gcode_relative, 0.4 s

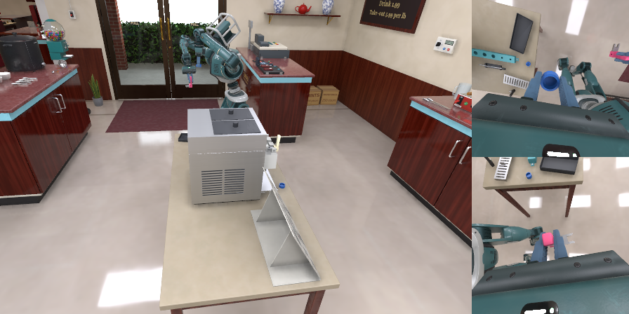R 336 11 300, 1 60 -80, 100 0 1, 13. L 341 298 496, 5 -2 -100, -26 -97 1, 34. Base. Camera 844 2249 944, -33 -79 -52, -93 37 3

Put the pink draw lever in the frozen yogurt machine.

T1 G91 G1 X0.0 Y0.0 Z0.0 A0.0 B0.0 C0.0 S0.0
T2 G91 G1 X0.0 Y0.0 Z0.0 A0.0 B0.0 C0.0 S0.4
M100 (base) -115.0 61.3 -8.7
